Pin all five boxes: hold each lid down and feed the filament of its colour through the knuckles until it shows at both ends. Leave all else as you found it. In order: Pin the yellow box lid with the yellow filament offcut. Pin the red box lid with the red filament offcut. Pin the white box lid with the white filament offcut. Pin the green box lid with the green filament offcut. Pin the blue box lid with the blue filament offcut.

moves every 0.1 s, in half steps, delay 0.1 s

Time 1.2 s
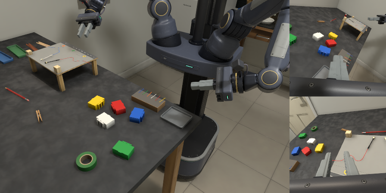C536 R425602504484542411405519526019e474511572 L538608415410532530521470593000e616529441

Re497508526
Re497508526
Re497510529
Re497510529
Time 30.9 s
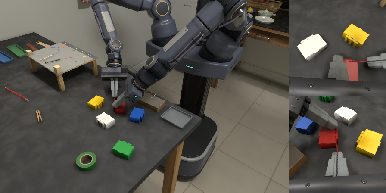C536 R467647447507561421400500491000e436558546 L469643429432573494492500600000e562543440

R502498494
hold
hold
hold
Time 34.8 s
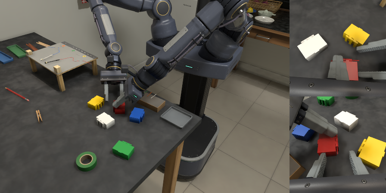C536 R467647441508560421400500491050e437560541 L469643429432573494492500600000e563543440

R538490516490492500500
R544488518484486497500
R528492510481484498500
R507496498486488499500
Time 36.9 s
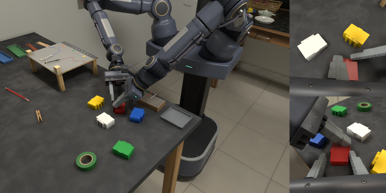C536 R474643438517550415402500481050e433571545 L469643429432573494492500600000e563543440

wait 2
R500488513 L503488503
R500478526501502498460 L502472501500498500500
R510468529506512499500 L499460489499488504500
R525468526513526500500 L502468473498476506500
R545470521516534500500e550396427 L501478454496468507500
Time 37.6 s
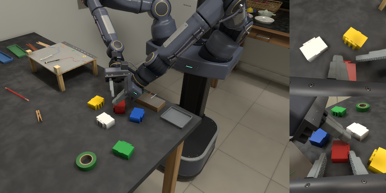C536 R474640441515551415401501483041e434565547 L468639428431572492489500599000e563540442

R557478522517536498500 L499488448497466510500
R563488521514534499500 L499494445497468510500
R566496521514534499500 L497494443497468510500
R567500522511534499500 L496494445495468509500
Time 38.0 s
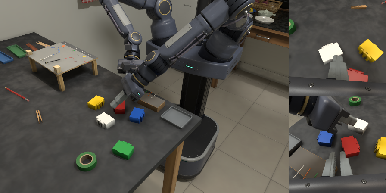C536 R485635446495560420400502507010e444548532 L468636418431568475467501594000e567543437

R570500522508534499500 L496496442495466509500e493530486
R569502523506534499500 L496496445495466509500e489528491
R567504522504536501500 L497498451497468510500e488526493
R566510521502536501500 L500498472498480506500
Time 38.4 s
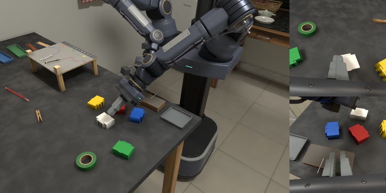C536 R498636450478565427405502531010e455548514 L467635406435563457446501584000e566549435

R562518520500534503500 L502498488
R554530519499534504500
R544534516499532504500
R525522510497520503500
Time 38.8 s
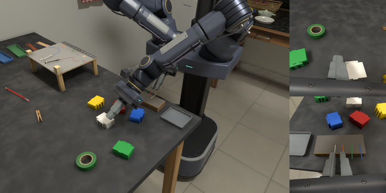C536 R511639454460565436416501554010e470557494 L467635402437561451438500579000e565550434

R507506504499508502500 L500498503
R499500502
hold
hold
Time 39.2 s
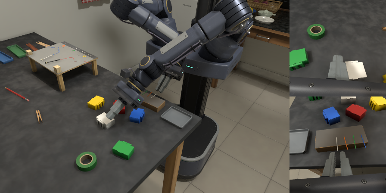C536 R514643455453564439421500561010e477562489 L467635402437561451438500579000e565550434

hold
R498506499
R497512495
R494512492
R492508491
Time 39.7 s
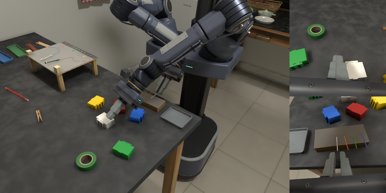C536 R513644454453564439421500561010e477563488 L467635402437561451439500579000e565550434

R494506492
R495502493
R497500497
hold
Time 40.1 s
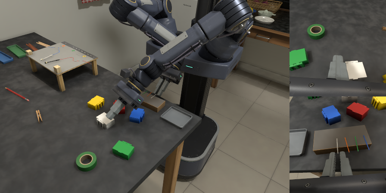C536 R512645452453564439421500561010e476563489 L467635402437561451439500579000e565550434

hold
R502498501500500500490
hold
hold
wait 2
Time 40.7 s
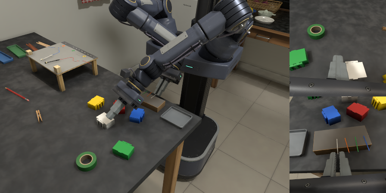C536 R512645452453564439421500561001e475563489 L467635402437561451439500579000e565550434

hold
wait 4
R499498502
hold
hold
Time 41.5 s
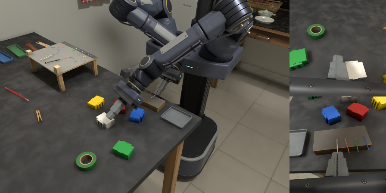C536 R512645452453564439421500561000e475563489 L467635402437561451439500579000e565550434

R500500503
hold
R500500503501500498500
R500498503509500492500
R502496504517500486500
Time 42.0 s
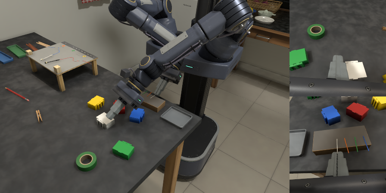C536 R512645452454565440421500561000e475563489 L467635402437561451439500579000e565550434

R503496503515500489500
R502498501
hold
hold
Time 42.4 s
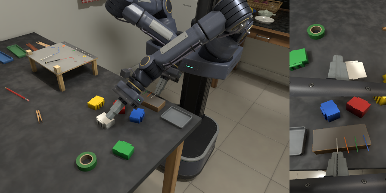C536 R512645452458572445421500561000e471561492 L467635402437561451439500579000e565550434

R505478507 L494508508505500494500
R509458515500498500500 L485516511511500486500
R515452538500484500500 L479516516514500480500
R511460553498470499500 L480514515512500482500
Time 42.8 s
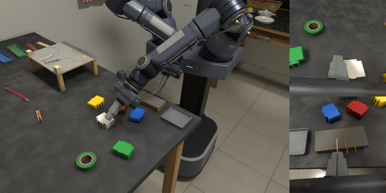C536 R513640454459572445420500560000e471558493 L465637403441567454438500579000e561549437

R475476531498464499500 L484516516509500489500
R433488496500462500500 L487522513
R408496476500462500500 L491522508
R405498471500460500500 L496518505
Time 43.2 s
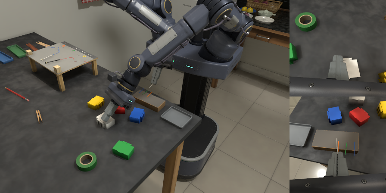C536 R505635458474572436407500537000e460550506 L461641405446573458439500579000e553548443

R409498469500460500500 L503508503
R409498466498462499500
R406498466498462499500
R407498468498462499500
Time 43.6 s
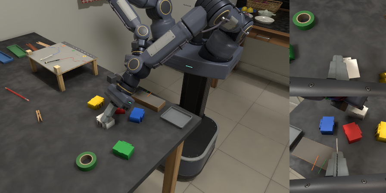C536 R486636452493572431401501511000e447543531 L461643406446573458438500579000e552550443

R406498466497460500500
R409498466498460499500
R409498466500460500500
R412494466498462499500
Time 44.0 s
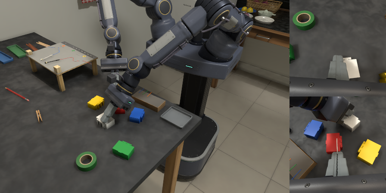C536 R466636445513572431401501483000e447538539 L461643406446573458438500579000e552550443

R414496466498462499500
R414500466500462500500
R414502463500462500500 Le495502503
R419506457500460500500
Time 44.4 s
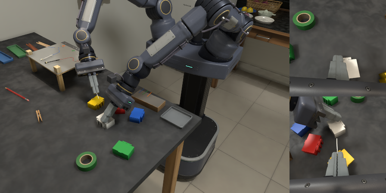C536 R448636438531571437410501457000e449540532 L461643406446573458438500579000e552550443

R446518445497460500500 L502504501
R483530436497462500500
R518538440499464502500
R540538448499466502500
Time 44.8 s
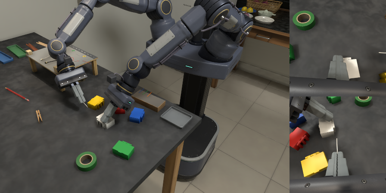C536 R439640426547571448425501434000e447558518 L461643406446573458438500579000e551549443

R542530462500478500500 L503504503
R529520477500492500500
R513506490
hold
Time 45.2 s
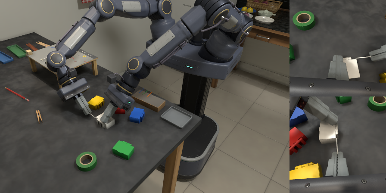C536 R445646419554571455435501424000e451571507 L461643406446573458438500579000e551549443

hold
R502498501
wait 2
R505498497
R508498494
R508498494
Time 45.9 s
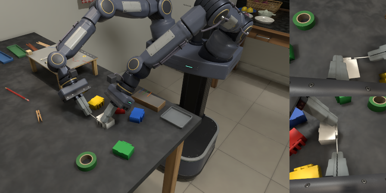C536 R446646419554571454435501424000e451571507 L461643406446573458438500579000e551549443

R507498495
R508498496
R508498496
R508498496
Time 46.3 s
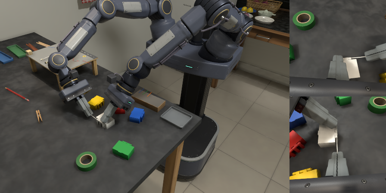C536 R447646417553571454435501424000e452572506 L461643406446573458438500579000e551549443

hold
hold
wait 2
R504498498
R508498494
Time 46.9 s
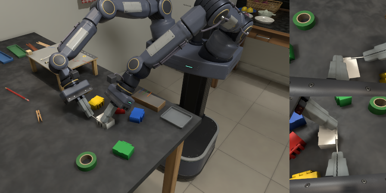C536 R448646417554571454435501424000e453572505 L461643406446573458438500579000e551549443

R512498492
R512498492
R511498493
R509498495
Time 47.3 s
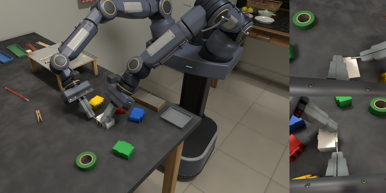C536 R449646415554571454435501424000e453572504 L461643406446573458438500579000e551549443

R509498495
R512498495
hold
hold
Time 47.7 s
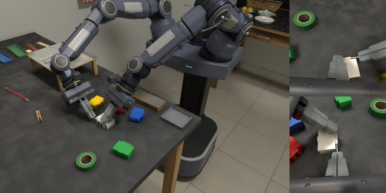C536 R450646414553571454435500424000e454572504 L461643405446573457438500579000e551549443

hold
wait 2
R503500500498498499500
R502500501
hold
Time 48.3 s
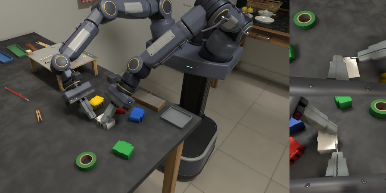C536 R450646414554571454435500424000e454572504 L461643405446573457438501579000e551549443

R504498498
R505498497
R507498498 L502504504
R507498498
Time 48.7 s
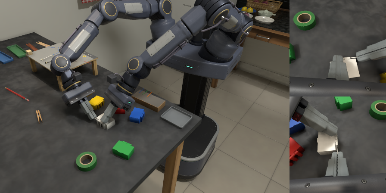C536 R451647413554571454435500424000e454573503 L461643405446573457438500579000e551549443

hold
R505498497
L502504504
hold
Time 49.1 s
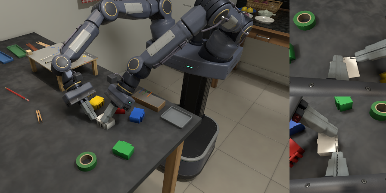C536 R451647413554571454435500424000e455573503 L461643405446573457438500579000e551549443

hold
R502498501500500500540
R502498501500500500540
R502498501500500500540
R502498501499500502540
R502500501500500500540
R503500503500500500530
